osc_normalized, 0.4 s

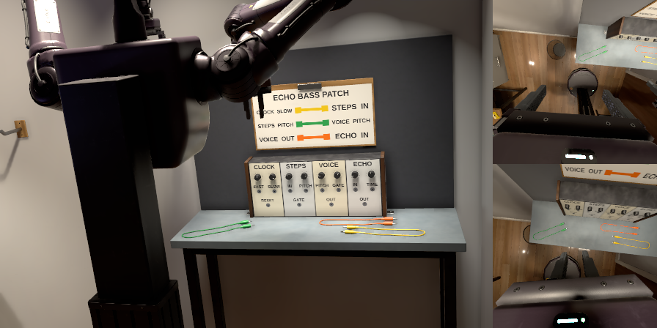R 440 -160 399, 32 7 -94, 20 -98 0, 28. L 464 173 579, 0 0 -100, 0 -100 0, 110. Base. Camera -1041 -566 640, 93 28 -24, 26 -96 -10

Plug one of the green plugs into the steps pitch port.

[0.226, -0.049, -0.560, 0.041, -0.211, -0.037, 0.49, 0.001, -0.002, 0.000, 0.000, 0.000, 0.000, -1.00, 0.000, 0.000, 0.000]
